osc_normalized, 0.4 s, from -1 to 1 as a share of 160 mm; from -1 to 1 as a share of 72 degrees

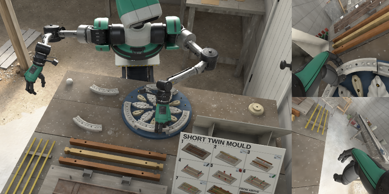R 400 -535 123, -1 0 -100, 77 -64 -1, 46, tips 15 16 124, 24 77 125, 6 77 125, -9 40 66, -21 39 59. L 637 79 62, -1 -5 -100, -100 6 0, 29, tips 14 -24 124, 23 -68 126, 6 -68 125, -10 -42 56, -22 -42 51. Base. Camera 1579 -47 1309, -68 5 -73, 5 100 1

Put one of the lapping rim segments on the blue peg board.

[0.000, 0.000, 0.000, 0.000, 0.000, 0.000, 0.03, 0.000, 0.000, 0.000, 0.000, 0.000, 0.000, 0.000, 0.000, 0.000, 0.000, 0.000, 0.000, 0.000, 0.000, 0.000, -0.005, 0.001, -0.111, 0.020, -0.012, -0.010, 0.70, 0.000, 0.000, 0.000, 0.000, 0.000, 0.000, 0.000, 0.000, 0.000, 0.000, 0.000, 0.000, 0.000, 0.000, 0.000, 0.000, 0.000, 0.000]
